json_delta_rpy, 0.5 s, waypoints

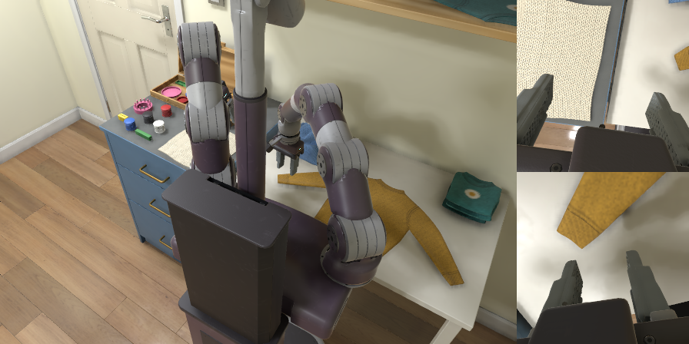R 407 149 852, 0 -2 -100, -19 -98 2, 46. L 374 384 1014, 34 -3 -94, -8 -100 0, 94. Base. Camera -496 -272 1751, 63 37 -68, 51 -86 0

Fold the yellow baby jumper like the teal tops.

{"right": {"position": {"x": 12.6, "y": 36.1, "z": -19.3}, "rotation": {"roll": 0.7, "pitch": -0.6, "yaw": -0.1}}, "left": {"position": {"x": -0.2, "y": -0.6, "z": 0.3}}, "base": {"forward": -0.1, "left": 0.0, "turn_left": 0.0}}
